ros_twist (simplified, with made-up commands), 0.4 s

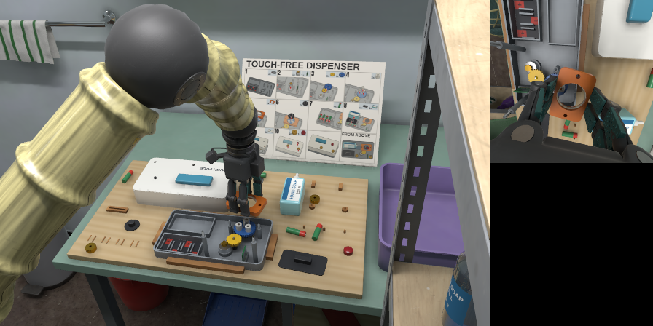R 613 -625 114, 1 0 -100, 92 -40 0, 57. Base. Camera -253 -736 866, 80 10 -59, 6 -99 -8

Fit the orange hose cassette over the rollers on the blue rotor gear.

twist: {linear: {x: -0.073, y: 0.011, z: -0.031}, angular: {x: -0.01, y: -0.01, z: 0.50}}
gripper: {position: 0.046}
cmd_vel: {linear: {x: 0.000, y: 0.000}, angular: {z: 0.000}}
